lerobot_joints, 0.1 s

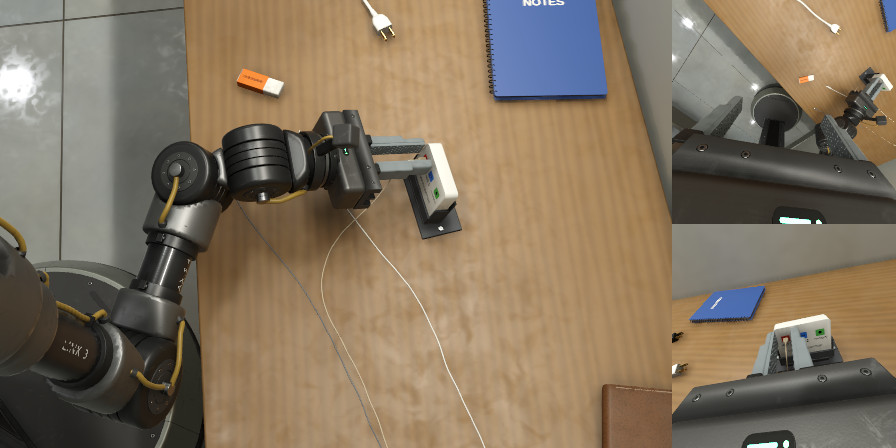R joints 6 8 -30 106 64 -40 -11, 569 -307 69, 83 -41 -38, -45 -89 0, 20. L joints 138 -4 -135 91 -39 47 -173, 526 37 363, 0 0 -100, 0 -100 0, 110. Torso joints 735. Camera 143 -697 1130, 25 33 -91, 75 -66 -3
{"right_j1.pos": 6.3, "right_j2.pos": 8.4, "right_j3.pos": -30.3, "right_j4.pos": 105.6, "right_j5.pos": 63.7, "right_j6.pos": -39.7, "right_j7.pos": -11.1, "right_grip.pos": 18, "left_j1.pos": 138.1, "left_j2.pos": -4.3, "left_j3.pos": -135.3, "left_j4.pos": 91.1, "left_j5.pos": -39.1, "left_j6.pos": 47.1, "left_j7.pos": -172.5, "left_grip.pos": 100, "t1.pos": 734.7}

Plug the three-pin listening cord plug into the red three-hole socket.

{"right_j1.pos": 6.3, "right_j2.pos": 8.4, "right_j3.pos": -30.3, "right_j4.pos": 105.7, "right_j5.pos": 63.7, "right_j6.pos": -39.8, "right_j7.pos": -11.1, "right_grip.pos": 22, "left_j1.pos": 138.1, "left_j2.pos": -4.4, "left_j3.pos": -135.3, "left_j4.pos": 91.1, "left_j5.pos": -39.1, "left_j6.pos": 47.1, "left_j7.pos": -172.5, "left_grip.pos": 100, "t1.pos": 734.7}
